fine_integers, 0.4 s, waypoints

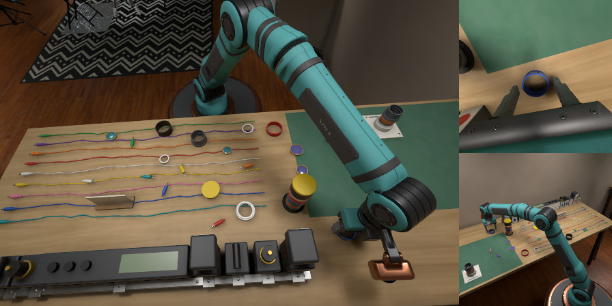R 821 460 789, 0 0 -100, -2 100 0, 68. Base. Camera 961 160 1432, -52 -5 -85, -2 100 -5
82082,46020,78885,-296,31412,-35,6814,0,0,0

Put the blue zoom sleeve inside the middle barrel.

82125,46012,77500,-293,31411,-29,6804,-15,-9,1
